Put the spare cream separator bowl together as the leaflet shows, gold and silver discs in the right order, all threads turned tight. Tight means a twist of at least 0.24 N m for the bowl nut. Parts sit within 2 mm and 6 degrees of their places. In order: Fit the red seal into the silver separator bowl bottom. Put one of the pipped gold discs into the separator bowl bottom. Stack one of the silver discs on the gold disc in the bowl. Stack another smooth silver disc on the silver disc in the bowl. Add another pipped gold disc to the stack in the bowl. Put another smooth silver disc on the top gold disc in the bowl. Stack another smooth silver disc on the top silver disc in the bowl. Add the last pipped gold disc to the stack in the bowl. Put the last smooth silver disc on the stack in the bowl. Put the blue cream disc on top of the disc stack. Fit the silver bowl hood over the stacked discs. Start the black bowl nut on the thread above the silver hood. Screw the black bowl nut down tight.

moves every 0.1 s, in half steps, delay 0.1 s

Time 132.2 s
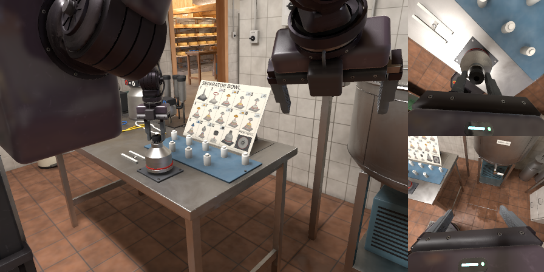C520 R544529342535573558589492456110e501434356 L453593489500600500600500495042e384499491

L500498498500394500500
L500498498500396500500e504492500
L498500498500396500500
L500498498500394500500
L498498498500394500500e502506502
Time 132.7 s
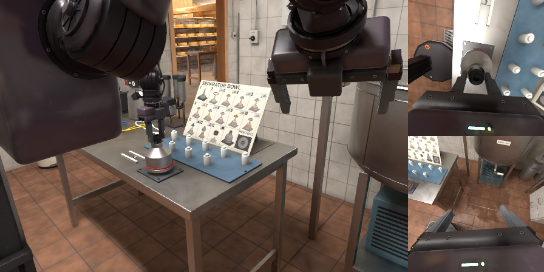C520 R544529342535573558589492456110e501434356 L453593489500600500557500582042e384500491

L500498500500394500500e504488500
L500500498500394500500
Re500504504 L498498498500396500500e502504500
L498498498500396500500
L500498498502394500500
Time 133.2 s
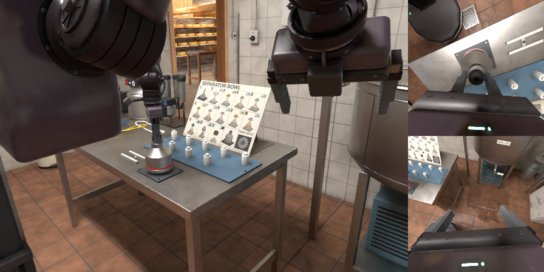C520 R544529342535573558589492456110e502434356 L453593489500600500460500592042e384500491

L498498498500398500500
L498498498500432498500e500502502
L498500498500474500500
L500498498500494500500
L500498498500500500488
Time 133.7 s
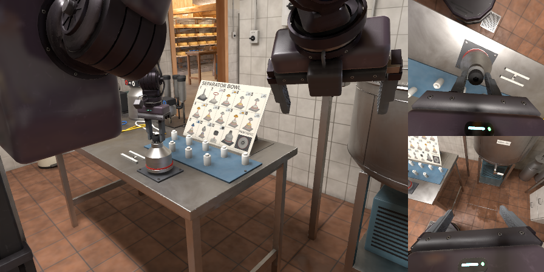C520 R544529342535573558589492456110e501434356 L453593489500600500410500544042e383502491

hold
hold
hold
hold
hold
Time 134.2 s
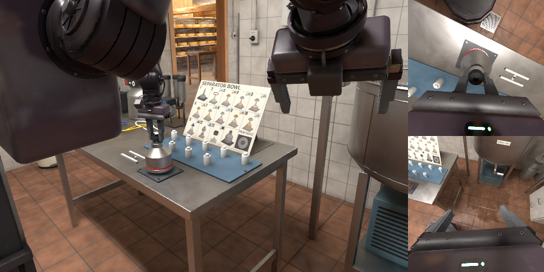C520 R544529342535573558589492456110e501434356 L453593488500600500410500543033e383502491

L498498498500502500500
L498500498500536500495
L498500498500580500500
L498500498500602500500
L500500498500606500500e506488501
L500500498500606500500
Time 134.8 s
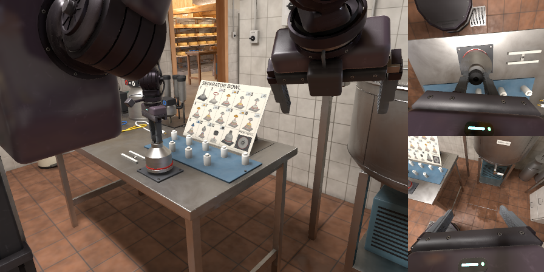C520 R544529342535573558589492456110e501434356 L453593489500600500442500581033e383501491

L500500498500606500500
L500500498500608500500e506486501
Re498500502 L500500496500608500500
L500500496500606500500
L500500496500606500500e508488499
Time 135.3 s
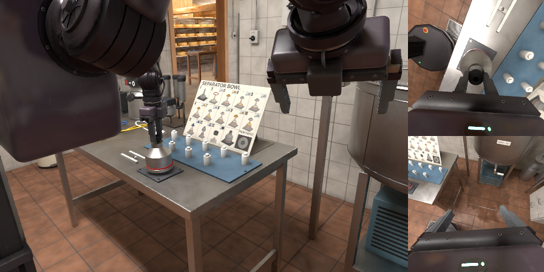C520 R544529342535573558589492456110e502434356 L453593489500600500548500588033e384498491

Re500500504 L500500496500608500500
L499500494500606500500
L499500494500606500500
L497500494500608500500
L497498494500608500500
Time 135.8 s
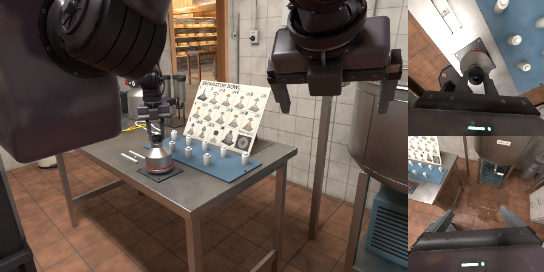C520 R544529342535573558589492456110e501434356 L453593489500600500600500505033e385494491

L497498494500606502500
L497498494500606500500e512484499
L497498494500606500500
L495498494500608502500
L495498494500608500500
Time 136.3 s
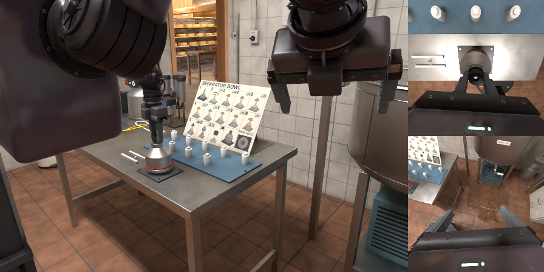C520 R544529342535573558589492456110e501434356 L453593489500600500556500417033e387491490

L496498496500606500500e504498500
L496498496502606502500
L496498496502606500500
L496498496500606500500e502508502
L496498496500606502500
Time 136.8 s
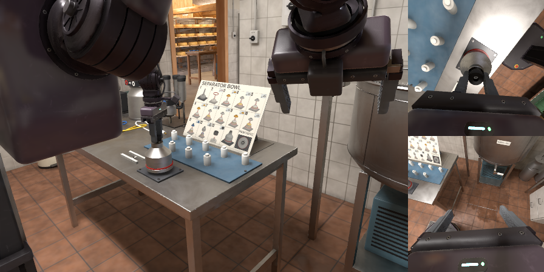C520 R545529342535573558589492456110e501434356 L453593489500600500459500409033e388489490

L496498498500606500500
L496498498500608500500
L496498498502604502500e514482496
L496498498502568502500
L498498498500526500500
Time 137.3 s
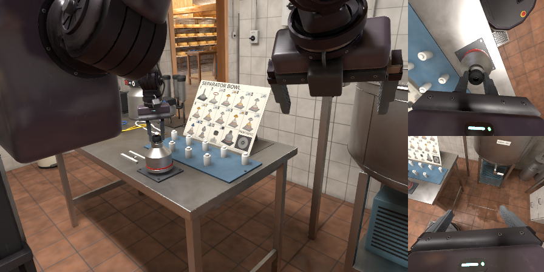C520 R544529342535573558589492456110e501434356 L453593488500600500401500483033e388487490

L498498498500506500500
hold
L498498498500500500510
L498498498500500500509
hold
hold
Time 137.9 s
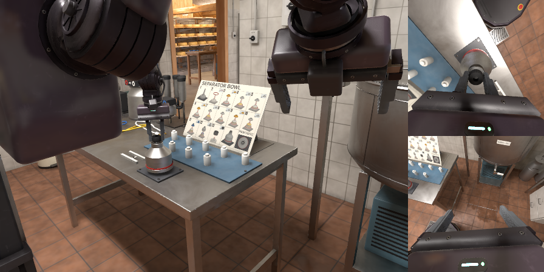C520 R544529342535573558589492456110e501434356 L453593488500600500401500489038e389487490

L498498500500496500500
L498500500500462500500
L500500498500420500500
L500498498500400500500
L498498500500396500500e498512502
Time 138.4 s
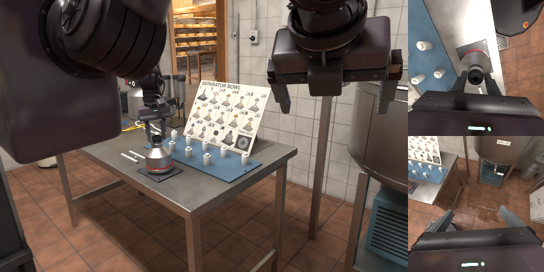C520 R544529342535573558589492456110e501434356 L453593488500600500409500460042e388488490

L498498500500394500500
L498500498502394500500
L498500498502394500500
L500498498500394500500e498512502
L500498498500394498500
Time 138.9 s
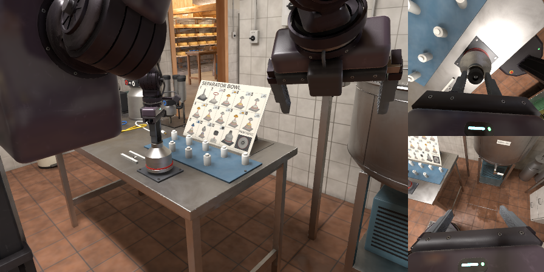C520 R544529342535573558589492456110e501434356 L453593489500600500496500400042e386493490

L500498498500394498500
L498500498500394500500e502510500
L498500498500394500500
L500498498500394500500
L498498498500394500500
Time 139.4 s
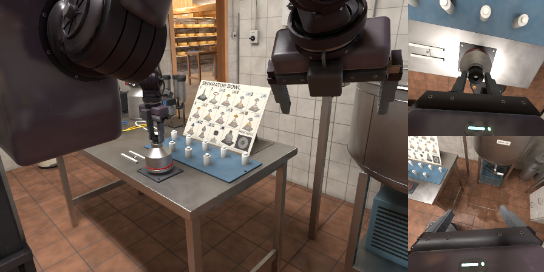C520 R544529342535573558589492456110e500435357 L453593488500600500583500444042e385496491

L498500498500394500500e500506502
Re506496499 L498498498500394500500
L500498498500394500500
L498500498500394500500e502514498
L500498500500394500500
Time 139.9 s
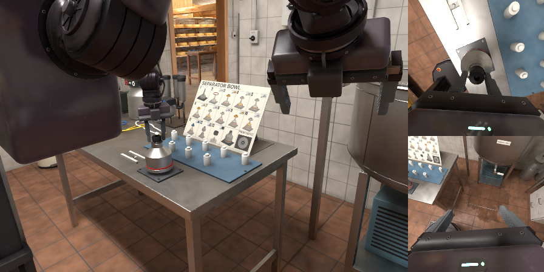C520 R544530342535573558589492456110e501434356 L453593488500600500595500532042e384500491

L498498498500394500500
Re500498502 L498498498500394500500e504496502
L500500498500394500500e506488501
L500498498500394500500
L498500498500394500500
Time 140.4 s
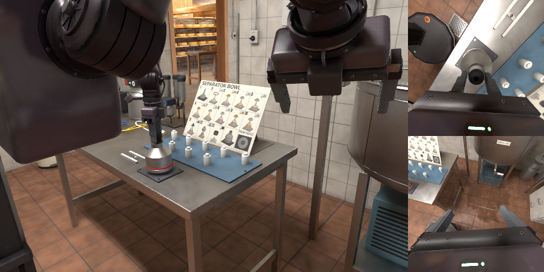C520 R544529342535573558589492456110e501434356 L453593488500600500512500599042e384500491

Re500502502 L498500500500394500500e504496502
L500498498500394500500
L500496498502394500500e504498500
L498500498500398500500
L500500498500430498500
